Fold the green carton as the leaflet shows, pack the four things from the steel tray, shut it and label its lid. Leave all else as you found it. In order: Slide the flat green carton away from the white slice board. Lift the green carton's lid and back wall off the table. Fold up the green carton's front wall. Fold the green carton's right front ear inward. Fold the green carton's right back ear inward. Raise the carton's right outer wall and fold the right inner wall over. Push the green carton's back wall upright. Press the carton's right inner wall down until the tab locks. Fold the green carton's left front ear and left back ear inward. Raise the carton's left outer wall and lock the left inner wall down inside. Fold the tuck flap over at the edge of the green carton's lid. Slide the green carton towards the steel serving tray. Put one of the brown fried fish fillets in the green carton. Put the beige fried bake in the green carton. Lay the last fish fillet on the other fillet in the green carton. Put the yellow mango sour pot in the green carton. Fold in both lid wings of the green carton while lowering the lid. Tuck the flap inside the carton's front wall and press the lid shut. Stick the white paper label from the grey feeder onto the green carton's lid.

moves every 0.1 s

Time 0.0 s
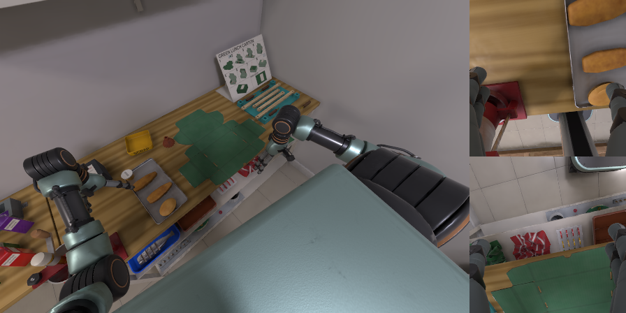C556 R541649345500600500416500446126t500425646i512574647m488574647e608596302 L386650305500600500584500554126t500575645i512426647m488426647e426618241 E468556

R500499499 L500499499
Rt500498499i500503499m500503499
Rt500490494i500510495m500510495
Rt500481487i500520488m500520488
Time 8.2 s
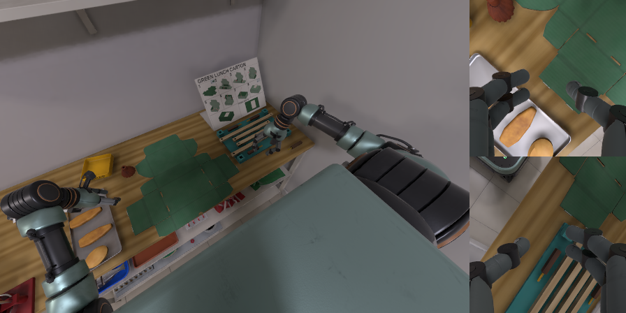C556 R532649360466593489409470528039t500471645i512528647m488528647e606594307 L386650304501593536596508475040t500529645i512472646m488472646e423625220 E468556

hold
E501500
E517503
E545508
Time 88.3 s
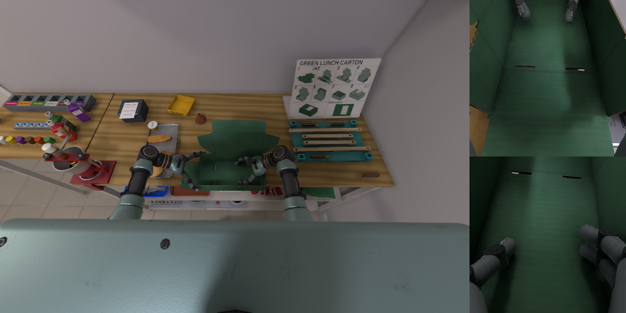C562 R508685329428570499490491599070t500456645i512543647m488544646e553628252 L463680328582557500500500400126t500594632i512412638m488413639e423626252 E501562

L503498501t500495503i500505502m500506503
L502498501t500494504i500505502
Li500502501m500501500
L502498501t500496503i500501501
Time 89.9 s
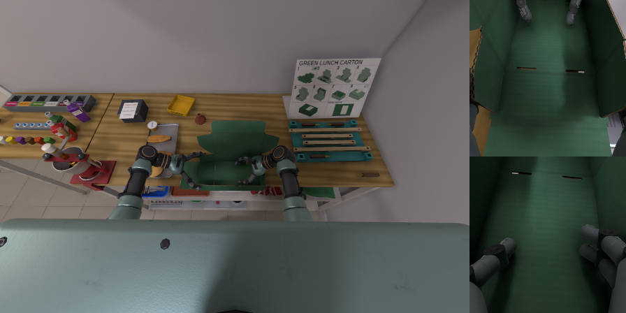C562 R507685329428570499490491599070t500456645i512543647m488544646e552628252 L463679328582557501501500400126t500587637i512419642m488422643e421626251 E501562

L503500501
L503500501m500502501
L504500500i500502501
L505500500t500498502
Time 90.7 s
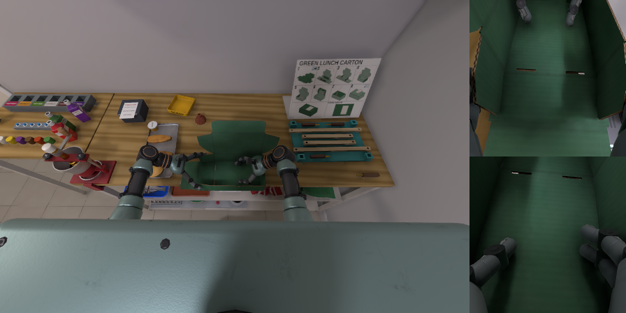C562 R508685329428570499490491599070t500456645i512543647m488544646e552628252 L464679328582557501501500400126t500585639i512422643m488423645e422626251 E501562

Li500503502
hold
Lt500497502i500503501
Lt500495503i500504502m500504502
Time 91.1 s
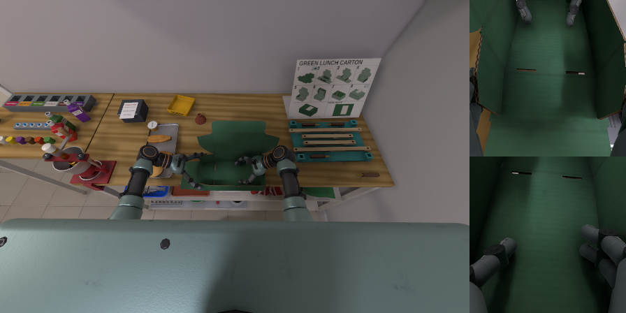C562 R508685329428570499490491599070t500456645i512543647m488544646e552628252 L464679328582557501501500400126t500584640i512423645m488425645e422626252 E501562

Li500504502
Lt500495503i500505502m500505502
Lt500495503i500505503m500504502
Lt500494504i500507503m500505501
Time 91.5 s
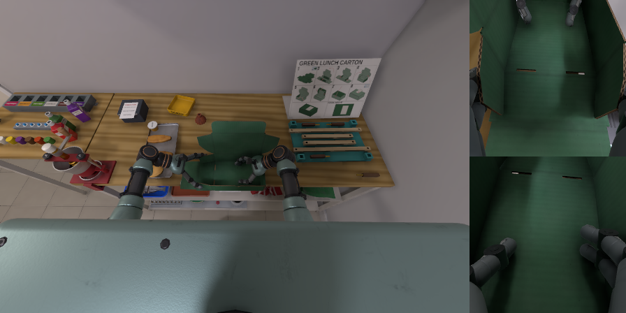C562 R508685329428570499490491599070t500456645i512543647m488544646e552628252 L464679328582557500501500400126t500581642i512426646m488429647e422626252 E501562

Lt500494503m500505500
Lt500494503i500506502m500505501
Lt500495503i500506501m500506501
Lt500494503i500508501m500508501
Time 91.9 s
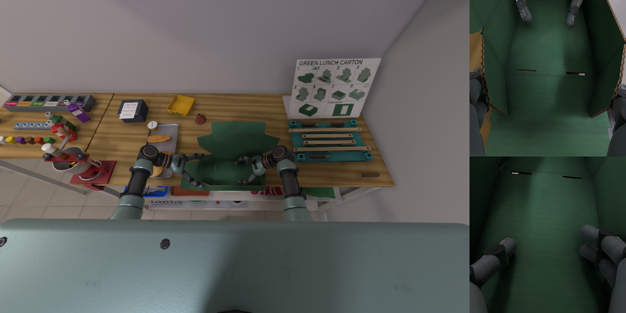C562 R508685329428570499490491599070t500456645i512543647m488544646e552628252 L464679328582557501501500400126t500576645i512431648m488435648e422626252 E501562

Lt500493503m500508501
Li500506501m500506501
Lt500493503i500507501m500506501
Lt500493503i500507501m500506501
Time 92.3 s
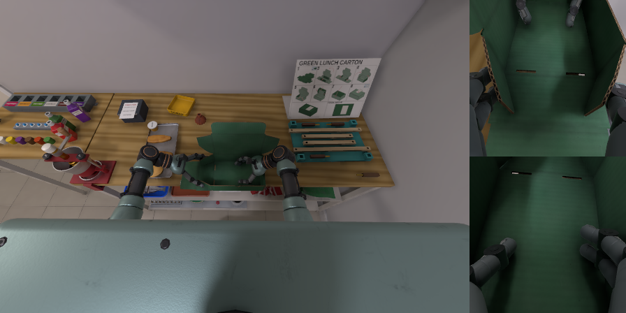C562 R507685329428570499490491599070t500456645i512543647m488544646e552628252 L464679328582557500501500400116t500571647i512436648m488441649e422626251 E501562

Lt500493502i500508501m500506500
Lt500493502i500507501m500505500
Lt500494501i500507501m500505500
Lt500494501i500508501
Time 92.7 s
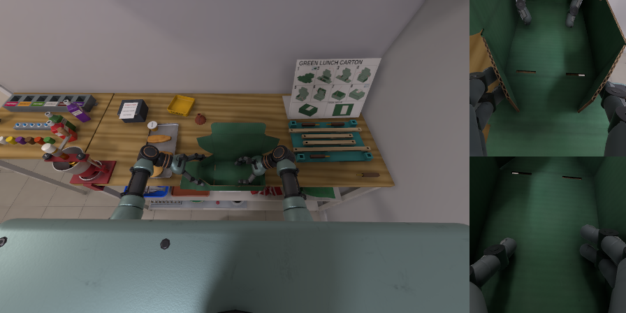C562 R507685329428570499490491599070t500456645i512543647m488544646e552628252 L464679328582557500501500400107t500566648i512439648m488446649e422626252 E501562

Lt500494500i500508500m500504500
Lt500493500i500510501
Lt500495499i500508500m500502499
Lt500498499i500505500m500499499
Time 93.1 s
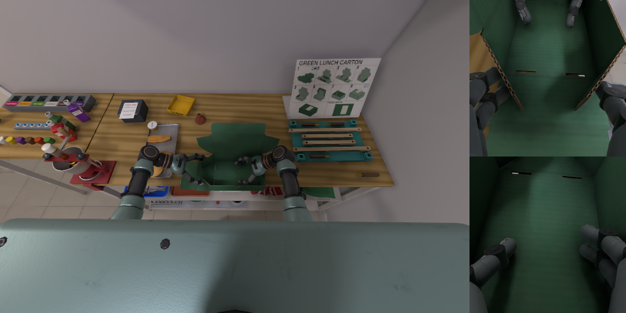C562 R507685329428570500490491599070t500457645i512543647m488544646e552628252 L464679328582557501501500400100t500563647i512442648m488449648e422626251 E501562

Lt500498499i500505500m500499499
Lt500496500i500507500m500501499
Lt500495500
Lt500495500i500508500m500503499
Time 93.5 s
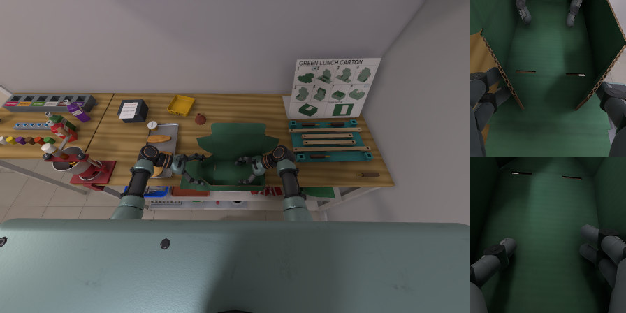C562 R507685329428570500490491599070t500457645i512543647m488544646e552628252 L464679328582557501501500400099t500562646i512443647m488450647e422626251 E501562

Lt500494500i500508500
Li500509500m500502500
Lt500494500m500502500
Lt500494500i500509500m500503500
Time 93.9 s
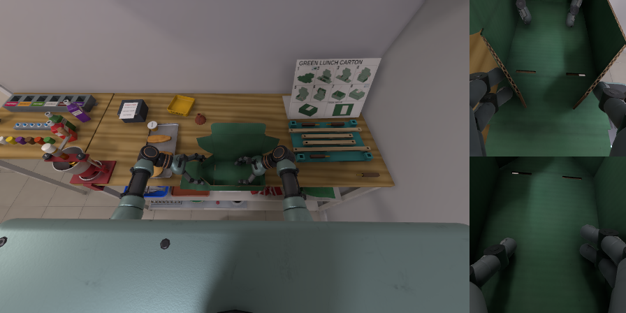C562 R507685329428570500490491599070t500457645i512543647m488544646e552628252 L464679328582557501501500400094t500559646i512445647m488452647e422626251 E501562

Lt500494500m500503500
Lt500494500i500509500m500503500
Lt500494500i500509500m500503500
Lt500494500i500509500m500503500
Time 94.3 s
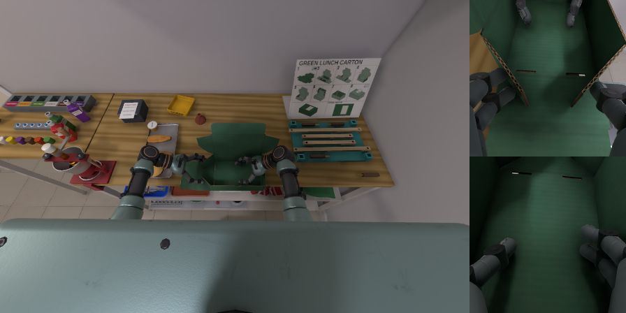C562 R507685329428570500490491599070t500457645i512543647m488544646e552628252 L464679328582557501501500400087t500556646i512448647m488456647e422626251 E501562

Lt500494500i500509500m500503499
Lt500494500i500509500m500503499
Lt500494500i500509500m500503500
Lt500493500i500509500m500503500
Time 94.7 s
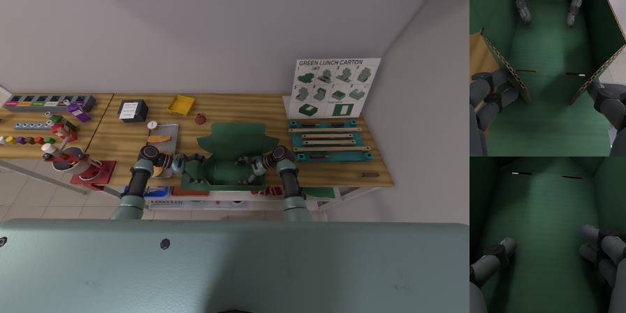C562 R507685329428570500490491599070t500457645i512543647m488544646e552628252 L464679328582557501501500400081t500553645i512451647m488459646e422626251 E501562

Li500509500m500503500
hold
Lt500496500i500507500m500501500
Lt500497500
hold
Lt500498500i500505500m500499500
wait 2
Lt500499500
L500500500i500504500
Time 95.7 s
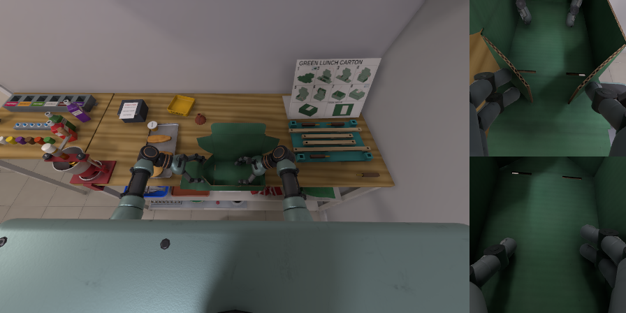C562 R507685329428570500490491599070t500457645i512543647m488544646e552628252 L464679328582557501501500400077t500551645i512453647m488461646e422626251 E501562

hold
hold
Lm500499500
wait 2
L511501500t500499500i500502500
L522501500t500501500i500501500m500501500
